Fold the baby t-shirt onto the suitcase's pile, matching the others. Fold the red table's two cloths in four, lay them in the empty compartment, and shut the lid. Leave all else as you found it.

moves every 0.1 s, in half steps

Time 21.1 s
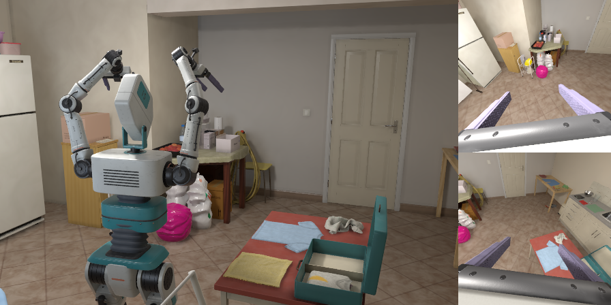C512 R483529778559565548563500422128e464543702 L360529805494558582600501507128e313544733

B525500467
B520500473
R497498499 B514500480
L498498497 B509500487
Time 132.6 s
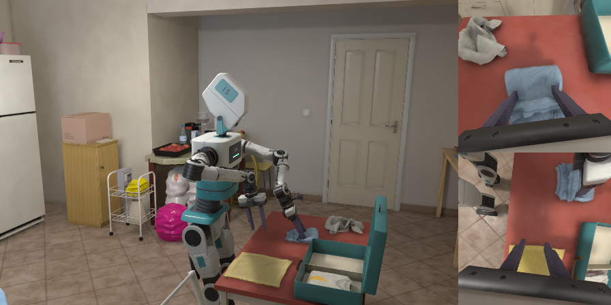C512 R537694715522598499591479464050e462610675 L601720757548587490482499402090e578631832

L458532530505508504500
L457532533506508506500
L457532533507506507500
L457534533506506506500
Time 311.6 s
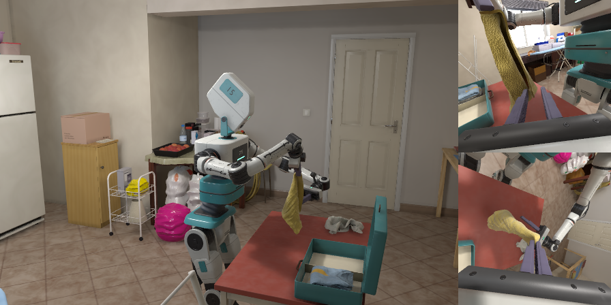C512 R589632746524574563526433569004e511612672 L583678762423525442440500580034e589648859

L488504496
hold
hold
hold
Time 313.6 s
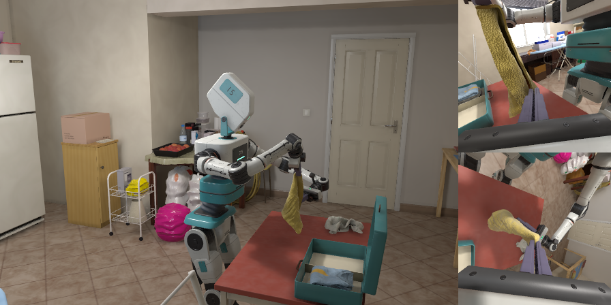C512 R589632746524574563526433569004e511612672 L582679760423526442440501580003e589648859

R490510495494528501500 L510492520508488483500
R487510494495532503500 L513488525509488480500
R488510491494530506500 L512488523509488480500
R489510490494530506500 L514490522509488480500
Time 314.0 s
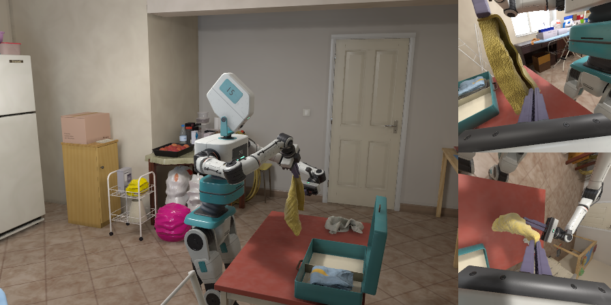C512 R587635745535577553543436564004e506610669 L585677765433541438433504574003e589642870

R488512491493532504500 L513490525510488482500
R488512491493532504500 L513490525510488482500
R488510491494532506500 L512490523511488479500
R488514491495532508500 L511490522511486479500
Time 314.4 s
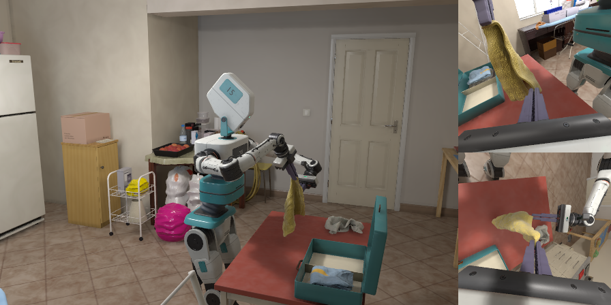C512 R584637743544581540559441555004e502607668 L587675770446555436428509568003e588635880

R489516493497530507500e496482500 L509488518512486481500
R490518492499530505500e496484500 L509486518513486483500
R490518492499530505500e498486501 L507486519513486483500
R490520492497530507500 L507488519512486481500
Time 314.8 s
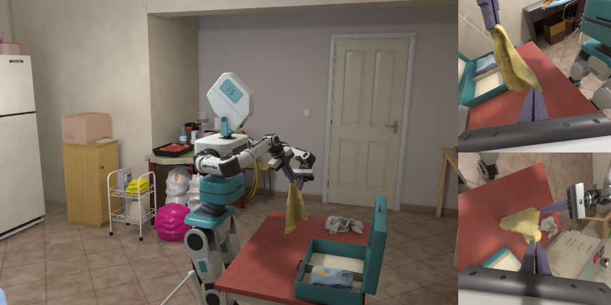C512 R582641741548583529571444542004e501603668 L589672774460566436422513562003e585628887

R489518493497528507500 L507488519512486481500
R489518493499528505500 L507486519511486484500
R490518492499530505500 L507486519511486484500
R490518492496530505500 L507486519512486481500
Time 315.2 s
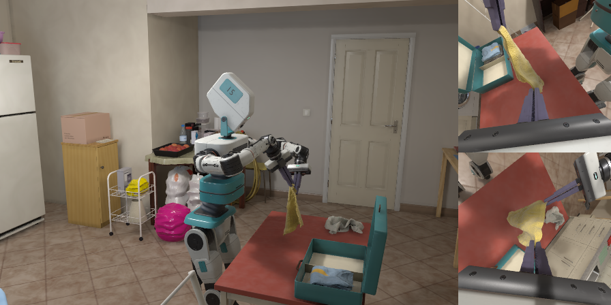C512 R580645739549586515582448524004e503601669 L591669779479577440418520554003e583623891

R489518493496530505500 L507486519514486480500
R490520495500532507500 L508486516515484482500
R492522495501534506500 L505484511516484483500
R494526494501534506500 L503484510516482483500e512472486
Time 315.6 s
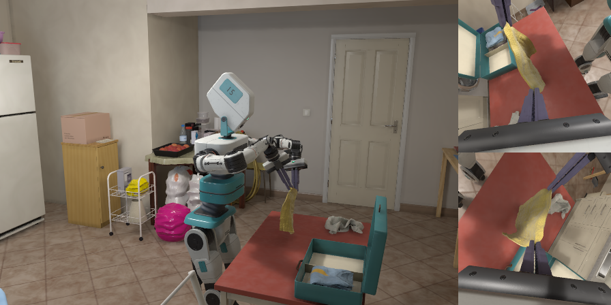C512 R578650738548588502588452504004e508599672 L592666782497585447415526547003e583619892

R493526497500534507500e528492518 L505484511517480482500
R492524498500534507500e529490520 L505482511517482482500
R492524498502534508500e527492521 L505482511516482483500
R492526498502534508500 L505482511515480482500
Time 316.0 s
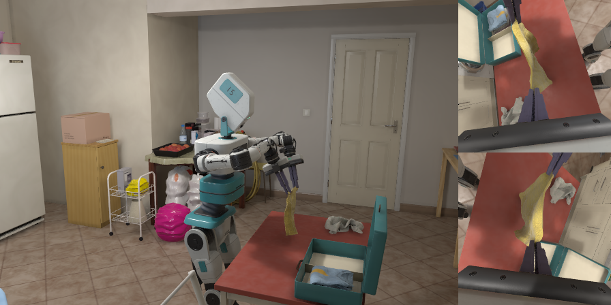C512 R576655737542590491588457481004e514598676 L593662785516590459413533538002e587612887

R493524497501532506500 L503482510515482482500
R495514499500520504500 L501490506510490489500
hold
R500500500
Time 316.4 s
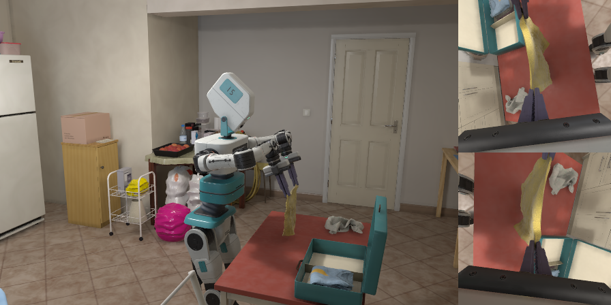C512 R575659737537592485586460467004e517598679 L594660786527591468413538533002e589609881

hold
R500500500
hold
hold
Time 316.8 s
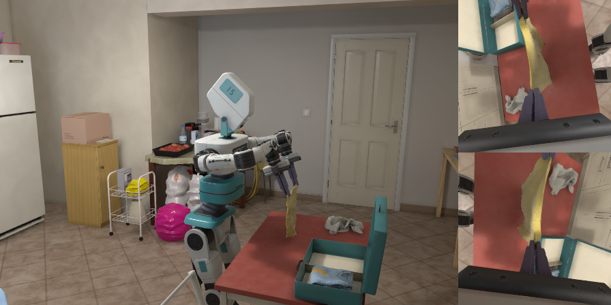C512 R575659737537592485586460468004e517598679 L594660786527591467413537533002e589609881

hold
hold
hold
hold
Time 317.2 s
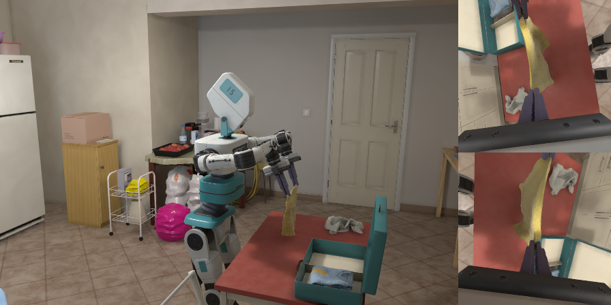C512 R575659737537592485586460468004e517598679 L594660786527591467413537533002e589609881

hold
hold
hold
hold
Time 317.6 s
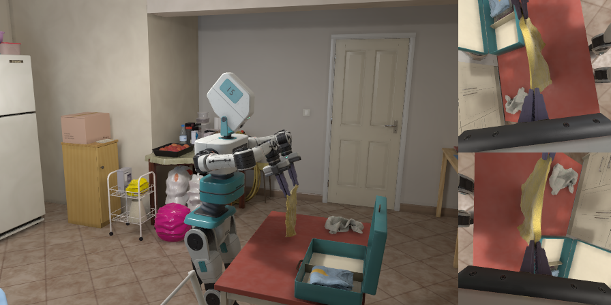C512 R575659737537592485586460468004e517598679 L594660786527591467413537533002e589609881

hold
hold
hold
hold
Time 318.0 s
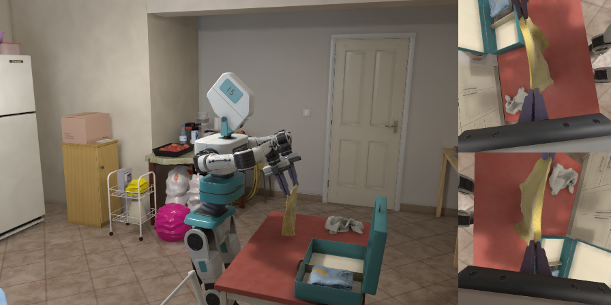C512 R575659737537592485586460468004e517598679 L594660786527591467413537533002e589609881

hold
hold
hold
hold
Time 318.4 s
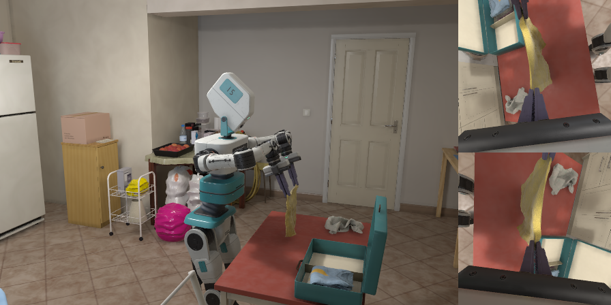C512 R575659737537592485586460468004e517598679 L594660786527591467413537533002e589609881

hold
hold
hold
hold
